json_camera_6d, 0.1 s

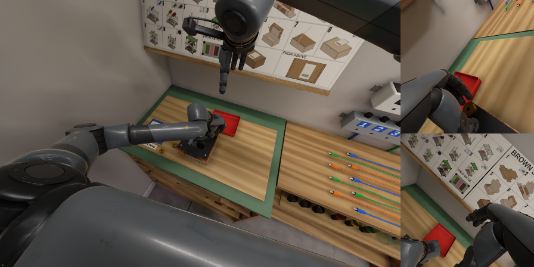R 77 -168 426, 0 56 83, 27 -80 54, 96, tips 17 -13 122, 29 106 123, 6 107 125, -18 107 121. L 78 -6 734, -2 56 83, -80 49 -35, 35, tips 16 -21 124, 26 -72 124, 6 -72 124, -13 -40 66. Base. Head 16 56. Camera 713, 0 -56 -83
{"right": {"position": [0.077, -0.168, 0.426], "rotation": [-0.962, -0.228, 0.153, 0.275, -0.797, 0.538], "gripper": 0.096, "thumb": [0.017, -0.013, 0.122], "index": [0.029, 0.106, 0.123], "middle": [0.006, 0.107, 0.125], "ring": [-0.018, 0.107, 0.121]}, "left": {"position": [0.078, -0.006, 0.734], "rotation": [0.601, 0.667, -0.442, -0.799, 0.488, -0.351], "gripper": 0.035, "thumb": [0.016, -0.021, 0.124], "index": [0.026, -0.072, 0.124], "middle": [0.006, -0.072, 0.124], "ring": [-0.013, -0.040, 0.066]}, "base": [0.000, 0.000, 0.000], "head": [0.279, 0.977]}

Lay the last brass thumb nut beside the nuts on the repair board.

{"right": {"position": [0.077, -0.168, 0.426], "rotation": [-0.962, -0.228, 0.154, 0.275, -0.797, 0.538], "gripper": 0.096, "thumb": [0.017, -0.013, 0.122], "index": [0.029, 0.106, 0.124], "middle": [0.006, 0.107, 0.125], "ring": [-0.018, 0.107, 0.121]}, "left": {"position": [0.078, -0.005, 0.733], "rotation": [0.232, 0.804, -0.548, -0.973, 0.185, -0.141], "gripper": 0.035, "thumb": [0.016, -0.021, 0.124], "index": [0.026, -0.072, 0.124], "middle": [0.006, -0.072, 0.124], "ring": [-0.013, -0.040, 0.066]}, "base": [0.000, 0.000, 0.000], "head": [0.280, 0.977]}
